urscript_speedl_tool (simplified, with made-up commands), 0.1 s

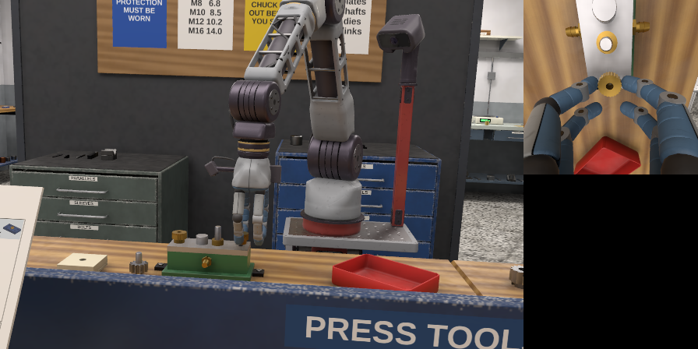R -12 283 984, 0 100 -1, 12 1 99, 26, tips 18 -21 147, 18 20 147, -18 20 146, -18 -20 146. Camera 363, 1 17 99, 100 -3 0

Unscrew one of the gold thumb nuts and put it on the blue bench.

speedl(in_tool([0.000, 0.000, 0.000, 0.00, 0.00, 0.00]), a=5)
rq_move(203)
set_thumb([0.000, 0.000, 0.000])
set_index([0.000, 0.000, 0.000])
set_middle([0.000, -0.012, 0.000])
set_ring([0.000, 0.012, 0.000])
